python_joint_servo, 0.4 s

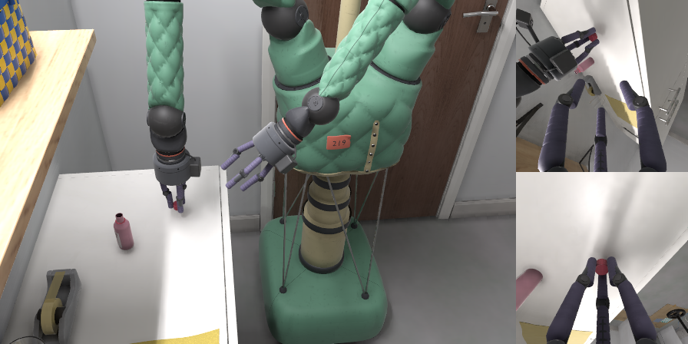R joints 45 14 32 102 -40 22 -62, 331 -473 35, 0 -1 -100, -80 60 -1, 20. L joints -41 25 66 65 86 17 -35, 392 -337 156, 9 -75 -66, -8 65 -75, 60. Torso joints 262. Camera 1192 -362 845, -76 7 -64, 9 100 0
right.servo_j([0.791, 0.247, 0.552, 1.778, -0.702, 0.386, -1.090])
right.gripper.move(0.020)
left.servo_j([-0.721, 0.430, 1.143, 1.128, 1.497, 0.301, -0.607])
left.gripper.move(0.060)
torso.move(0.262)

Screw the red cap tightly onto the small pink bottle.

right.servo_j([0.752, 0.199, 0.337, 1.809, -0.454, 0.597, -1.605])
right.gripper.move(0.000)
left.servo_j([-0.729, 0.464, 1.131, 1.105, 1.498, 0.297, -0.599])
